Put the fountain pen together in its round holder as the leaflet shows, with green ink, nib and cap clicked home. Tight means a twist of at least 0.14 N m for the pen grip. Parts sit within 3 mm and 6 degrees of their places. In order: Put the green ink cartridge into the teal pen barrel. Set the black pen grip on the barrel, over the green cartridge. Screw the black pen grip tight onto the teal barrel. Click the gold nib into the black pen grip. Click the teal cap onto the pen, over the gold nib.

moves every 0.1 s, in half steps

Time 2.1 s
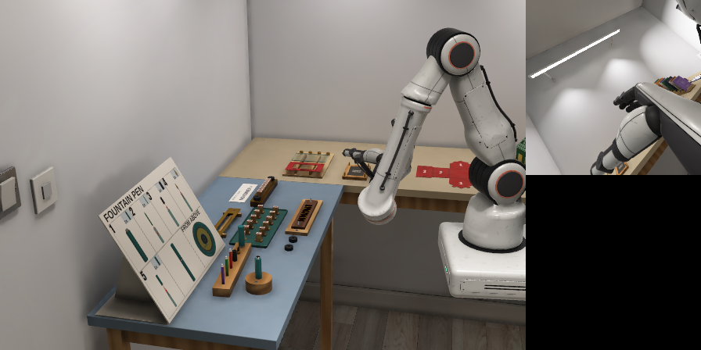C520 R578646707467494594587460528136t521485675i530648677m506649678r482650673l460647646e612574645

R502500501
B502504500
B507515500
B513529500
B519542500
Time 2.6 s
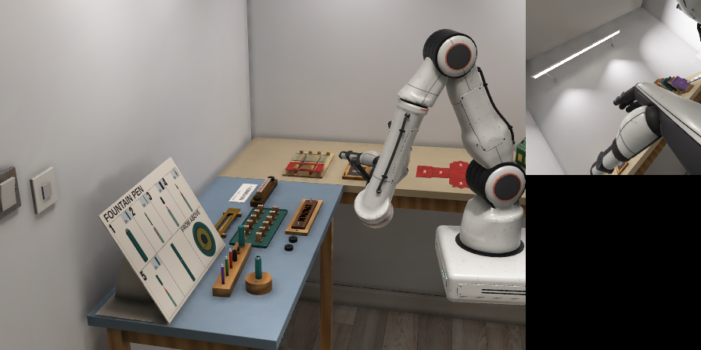C520 R573646700467494594587460528136t521485675i530648677m506649678r482650673l460647646e609574639

B522549501
B523552501
B522549500
B519542500
B514531500
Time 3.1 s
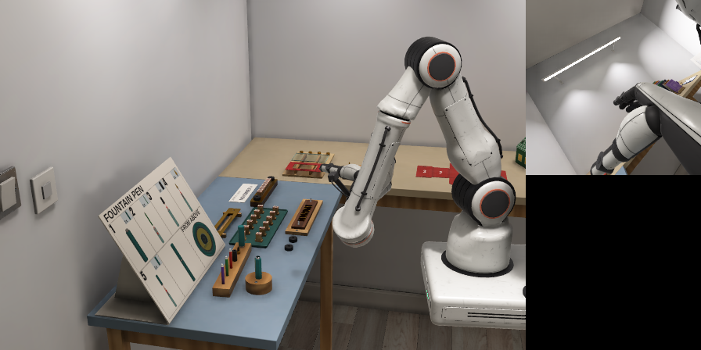C520 R558646675467494594587460528136t521484675i530648677m506649678r482650673l460647646e594574615

B508517500
hold
hold
hold
hold
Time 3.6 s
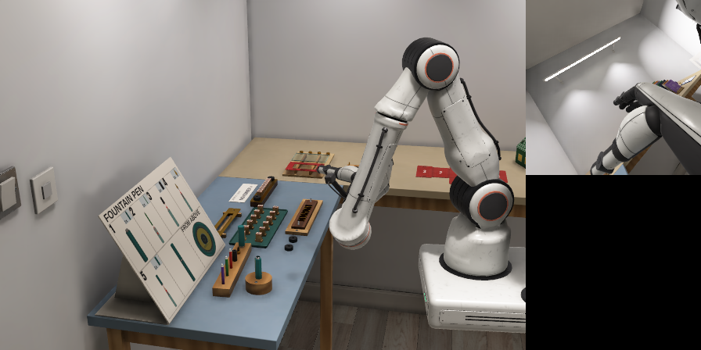C520 R557646674467494594587460528136t521484675i530648677m506649678r482650673l460647646e591574612

hold
hold
hold
Rm500498500
Ri497500500m500479499r500489502l500498501
Ri494500500m500443482r500447494l502472509
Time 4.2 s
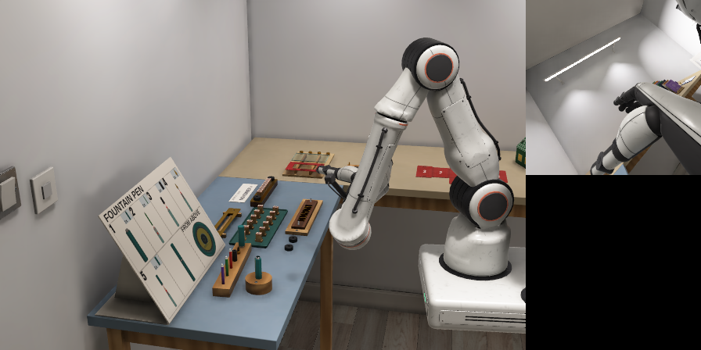C520 R556646673467494594587460528134t521485675i528648677m506632677r482640674l460644648e591574611

Ri493500499m502425449r502413457l508428497
Rm503444435r504430429l510415458
Rm503476453r502471435l506448433
Ri499500500r501496468l502486453
Rm500499494l500502479
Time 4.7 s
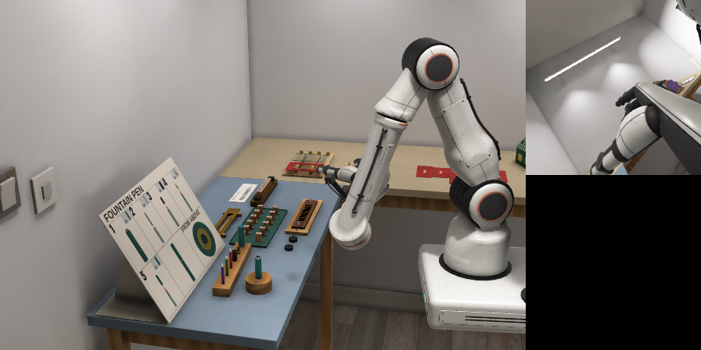C520 R556646673467494594587460528099t521484675i522649676m509562607r485557596l469554590e591574611

Rr500500497l501501494
Rl501501496
hold
Rt500502501i500492502
R496498502497498497500t500507502i500486502
R488496505495496493500t500512501i500484501
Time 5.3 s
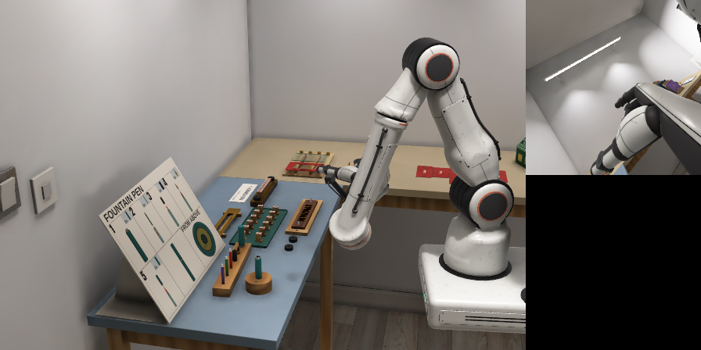C520 R556646673467495594587460529092t521487676i522639678m508562605r486557594l470556585e592574611

R474494507490492487500t500513501i500488500
R460494508484488482500t500509500i500489500
R447494508481484476500i500488500
R441494509480482471500t500503498i500488500
R438494506481480469500t500509499i500488500
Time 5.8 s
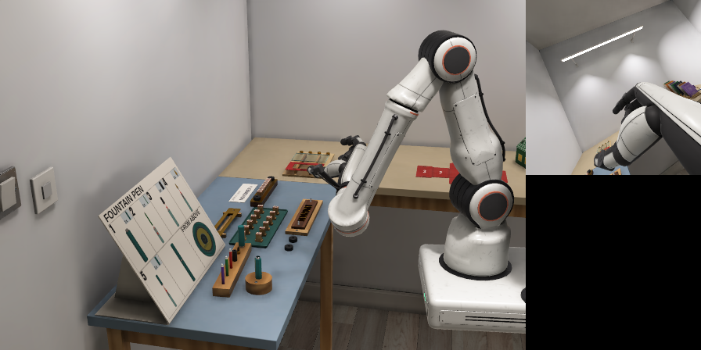C520 R545646675459513590576451542069t521500677i522620678m508562605r486557594l470556585e602570613

R439494504481478469500t500511500i500488500
R441496503484478469500t500513500i500488500
R443496500484476469500t500512500i500488500
R443498497487476469500t500511500i500495500
R444498495490474468500t500511500i499495500
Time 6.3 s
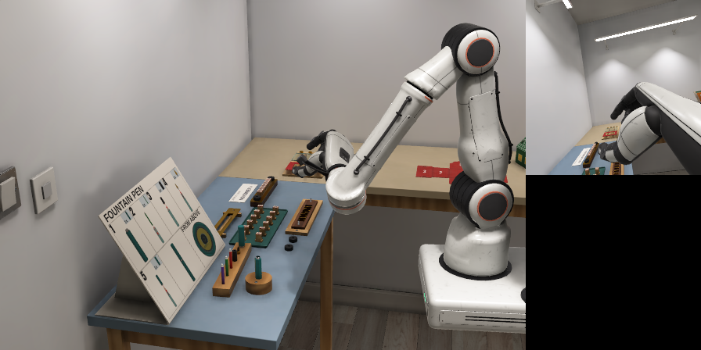C520 R527647675450541576547439564039t521520677i522600678m509561605r486557594l470556585e614567615

R444500493491474467500t500511500i499496500
R449502489493474468500t500511500
R451502488493472468500t500502500i500495499l500500499
R450502485494472469500t501513497i502484496m500500497r500501497l500500497
R452504483497470469500t500503500i500499500m500501500r501500500l500500499
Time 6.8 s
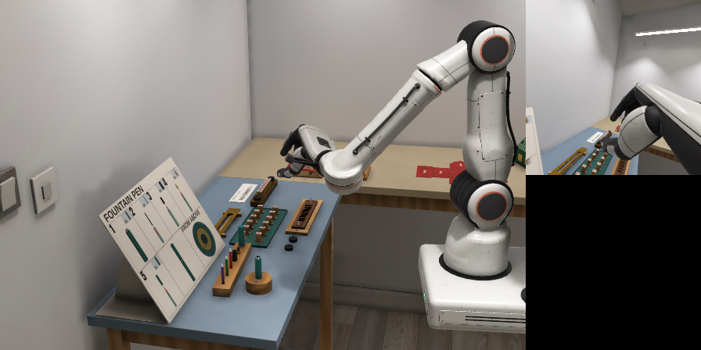C520 R512649671450561561511435575021t522534676i522591677m509561604r486557593l469556584e622566617

R453506482498470467500t500502501i499505501r500500501l501500501
R456506482500470469500m500500502
R455508479501468470500
R459510477503466471500
R461510475503466471500
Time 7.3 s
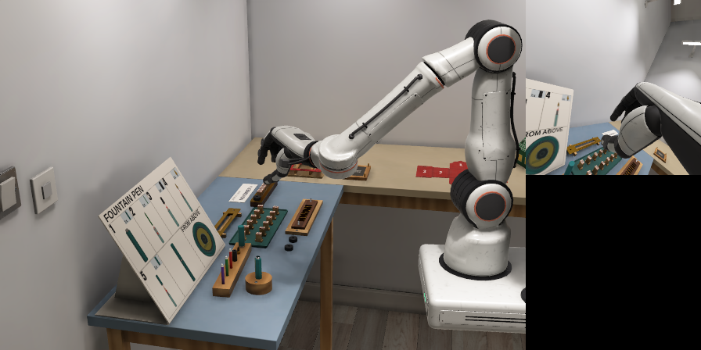C520 R500653665455575548471437572022t522536677i522596678m509562605r486557594l470556585e626566617

R462510474504466473500
R462512474504466473500
R465514474507464472500
R466514472508464475500
R467516470508464475500
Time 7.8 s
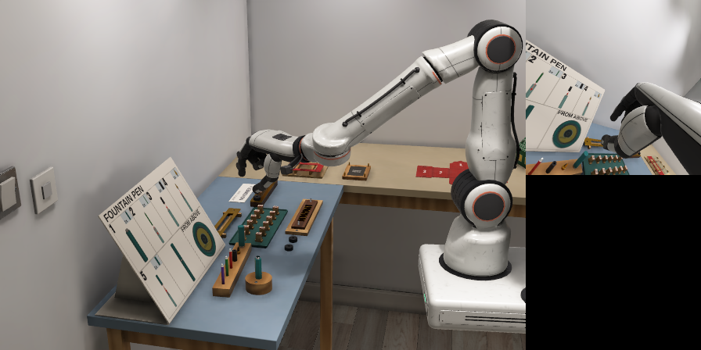C520 R490657657463584540435446553022t522536677i522596678m509562605r486557594l470556585e626566617

R469516469509462476500
R470516470508462478500
R473518470508460478500
R474520468509460479500i500501500
R476522470511460480500
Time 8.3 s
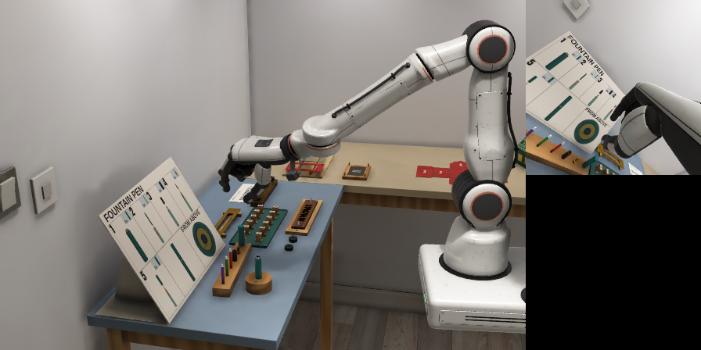C520 R483663649469588536411460521022t522536677i522596678m509562605r486557594l470556585e623566618

R476522470510458482500
R479522469510456482500
R481522469510458485500
R483522470509458486500
R484524472509456486500
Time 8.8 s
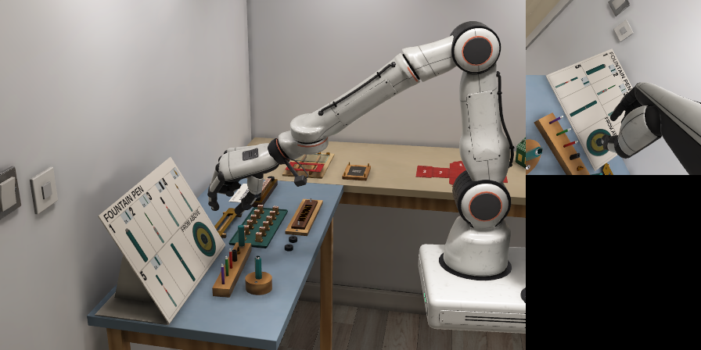C520 R477670640470590533405475481022t522536677i522597678m509562605r486557594l470556585e615567619

R484522472509456489500
R486524470508456491500
R487524471508454491500
R492526475506458492500
R495522481504464495500
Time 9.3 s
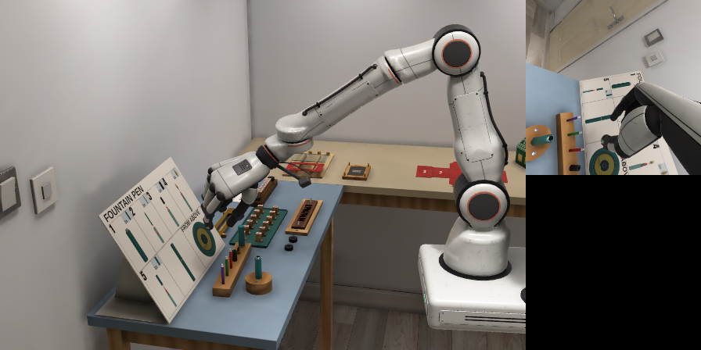C520 R473677632467590528419488443022t522536677i522597678m509562605r486557594l470556585e606569621

R497516487503474497500
R499510494501484498500
R500504497
R501502498
R503500500
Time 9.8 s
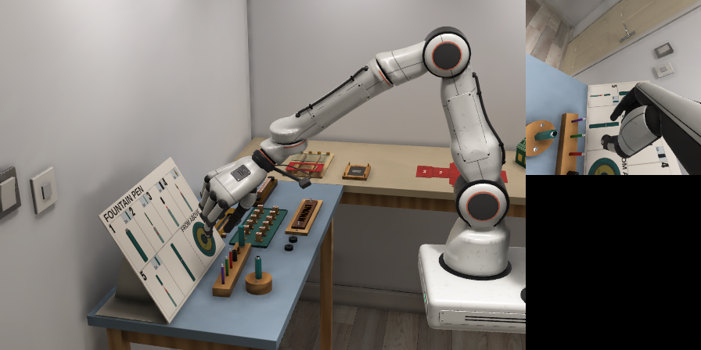C520 R472679630464590525427490432022t522536677i522597678m509562605r486557594l470556585e602570622

hold
hold
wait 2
R504496501
hold
hold
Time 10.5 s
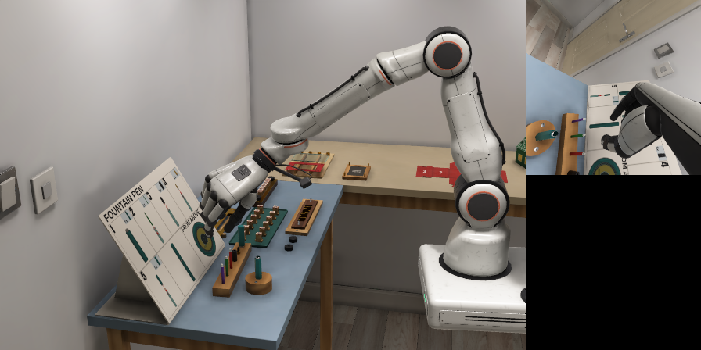C520 R473679630464590525427490432022t522536677i522597678m509562605r486557594l470556585e603570622

hold
R510512503
R519528508
R521548509
R516560508
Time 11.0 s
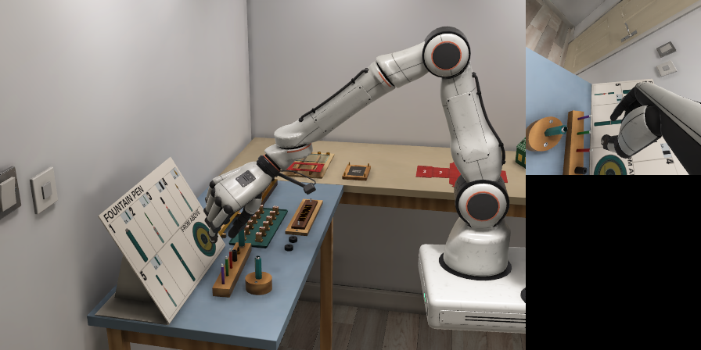C520 R475685631464590524427490432022t522536677i522597678m509562605r486557594l470556585e602570623

R511566506
R506560502
R503546500
R503530500
R502514501
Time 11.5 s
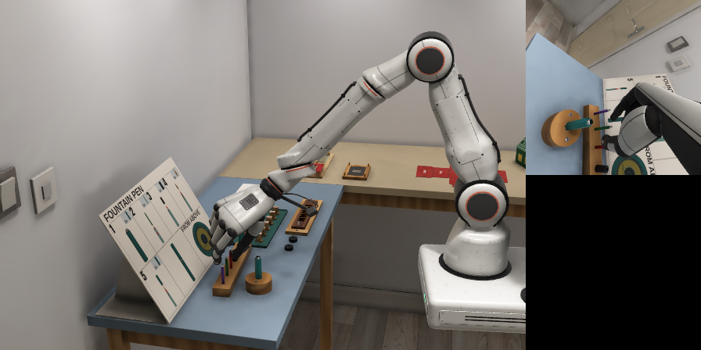C520 R477699632464590524427490432022t522536677i522597678m509562605r486557594l470556585e594573625

hold
hold
hold
R501496498t500506500i500496500
R501494496
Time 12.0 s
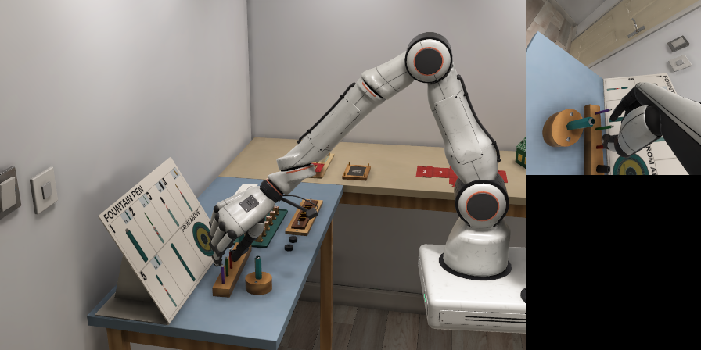C520 R476700632464590524427490432017t522539677i522595678m509562605r486557594l470556585e594573625

Rt500506500i500496500
Rt500505500i500496500
Rt500505500i500496500
Rt500505500i500495500
Rt500505500i500495500
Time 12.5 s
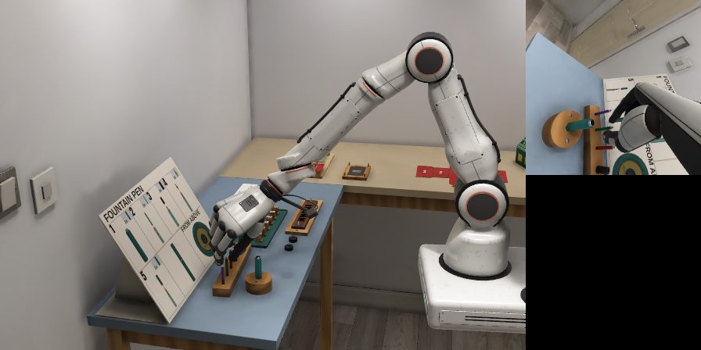C520 R476699631464590524427490432007t522547677i522589678m509561605r486557594l470556585e594573625

Rt500505500i500495500
Rt499505500i500495500
Rt499505500i500495500
Rt499505500i500495500
Rt500505500i500495500
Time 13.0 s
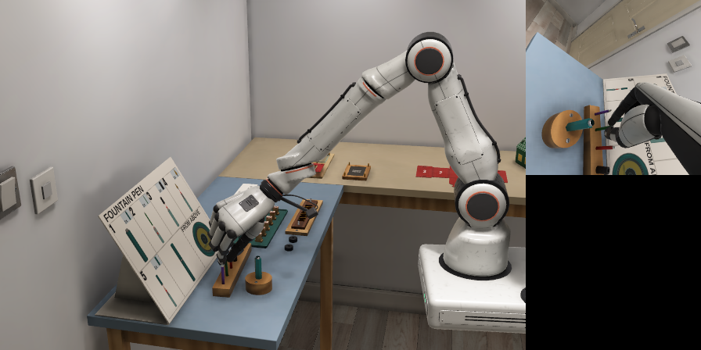C520 R476699631464590524427490432000t521555677i523581679m509561605r486557594l470556585e594573625

hold
Rt501506498i501494498m500500499r500500499l500500499
Rt501512495i502488495m500500496r500500496l500500496
Rt502517493i503484493m500500495l501500496
Ri503485494m500500495r500500496l501501496
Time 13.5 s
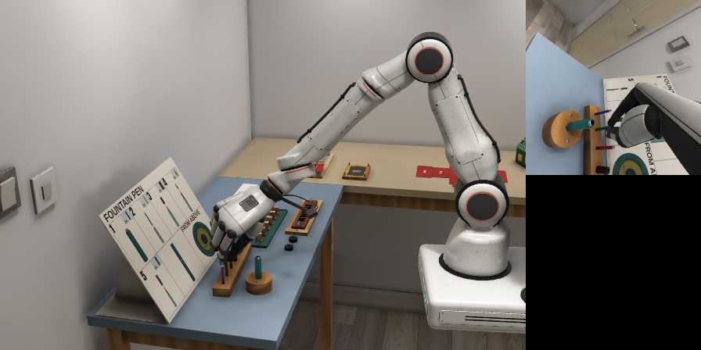C520 R476699631464590524427490432000t521557676i523579678m509562601r486557590l470556581e594573625

Rm500500495r500500496l501501496
Ri502485495m500500496r500501496
Rm500500496r500501496l500501497
Rm500500496r500501496l500501497
Rm500500496r500501496l500501497
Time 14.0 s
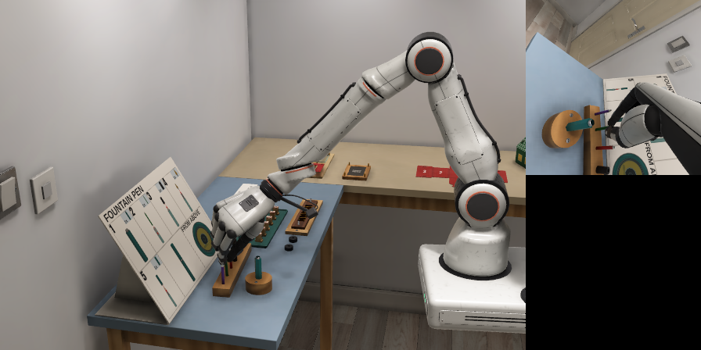C520 R476699631464590524427490432000t521557676i523579678m509562594r486558583l469558576e594573625

R500496500t502515495m500500496r500501496l500501497
R500486500t502513496i502487496m500501496r499501497l500501497
R503476500t502512496i502488496r499502498
R506468499i502489496m500501498
R508464499t502511496i502490496m500501499r500502499
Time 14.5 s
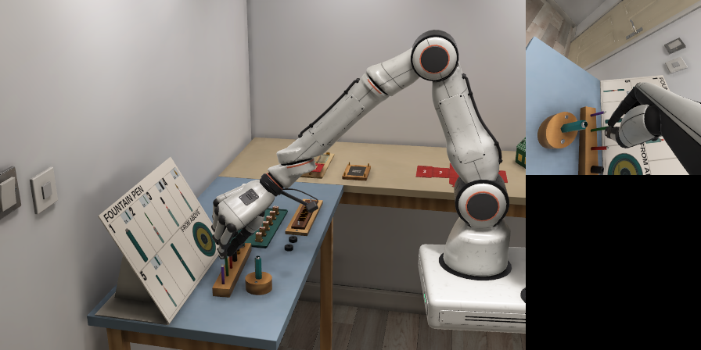C520 R477694631464590524427490432000t521556676i523579678m509564589r486560580l469559572e597572624

R514452496t502511497
R525440492i501490497
R541428487i501491497
R558428483
R569450479
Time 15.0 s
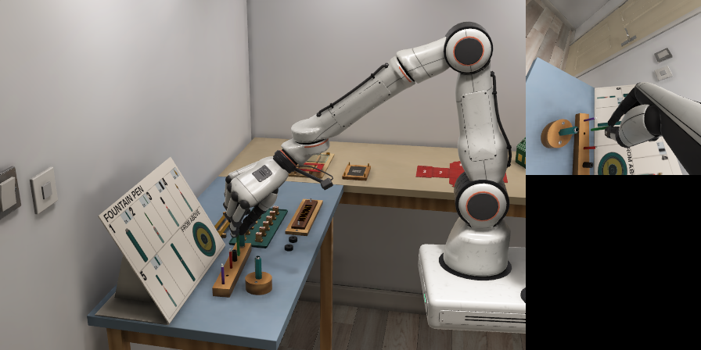C520 R487678628463590525427489432000t521556677i523579678m509564589r486561579l469559572e613567620

R570474478500498497500
R555494483500498497500t501510497
R536500491
R518504497
hold
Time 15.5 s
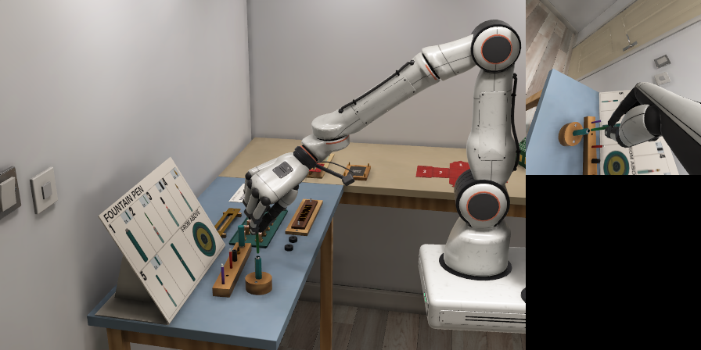C520 R497676625464590524428490432000t521556677i523579678m509564589r486561579l469559572e627566617

hold
hold
R502504501
R502508501
hold
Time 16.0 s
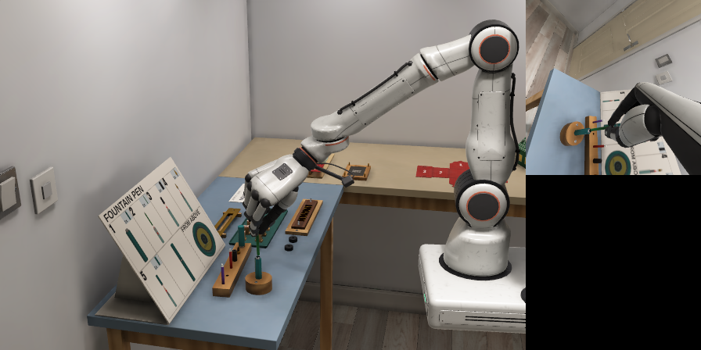C520 R497678625464590524428490431000t521556677i523579678m509564589r486561579l469559572e626566617

hold
R502498501
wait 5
R499500502
R499504502
R502506501
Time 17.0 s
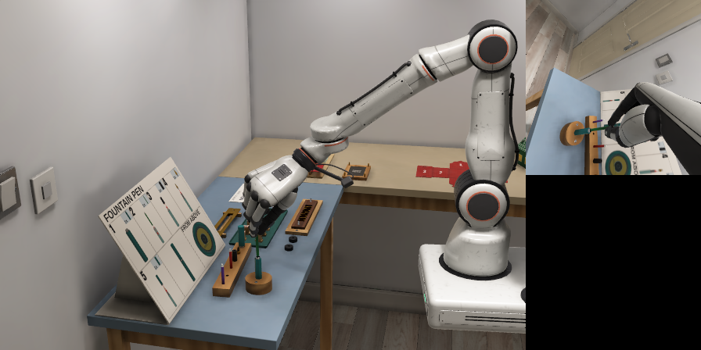C520 R497678625464590524428490431000t521556677i523579678m509564589r486561579l469559572e625566618

R503506500
R502504501
R502504501
R502504501
R500504500
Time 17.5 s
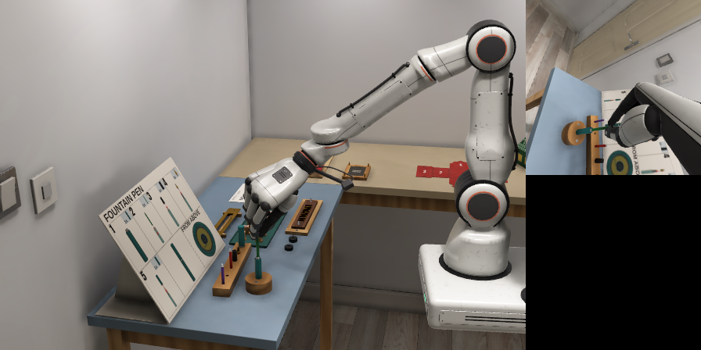C520 R497680625464590524428490431000t521556677i523579678m509564589r486561579l469559572e624566618

hold
R502500501
hold
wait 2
R502512501
R502524501
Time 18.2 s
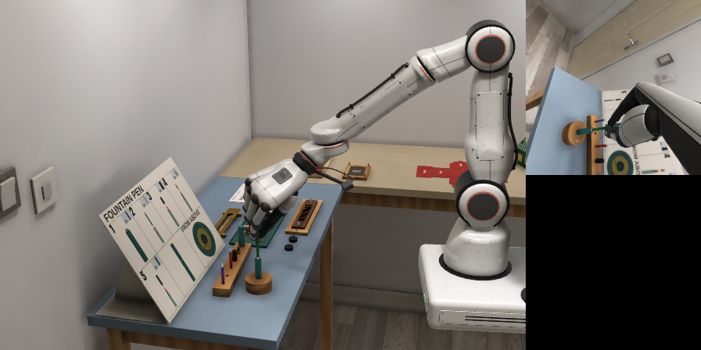C520 R497681625464590524428490431000t521556677i523579678m509564589r486561579l469559572e624566618

R500536500
R500540500
R502540501
R502534501
R502524501
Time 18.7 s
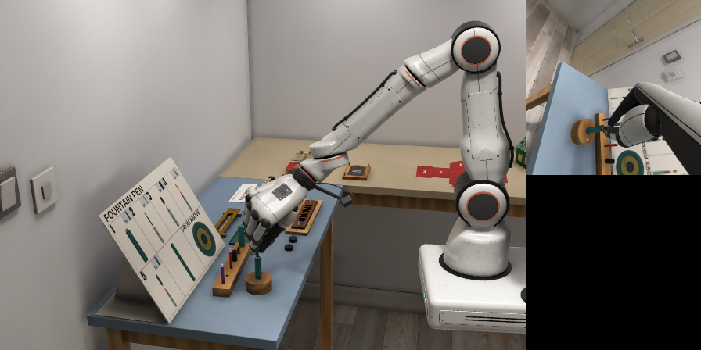C520 R497691625465590524428490432000t521556677i523579678m509564589r486561579l469559572e616567620

R502516501t502510496
R502506501
hold
hold
Rt502508498i501493498
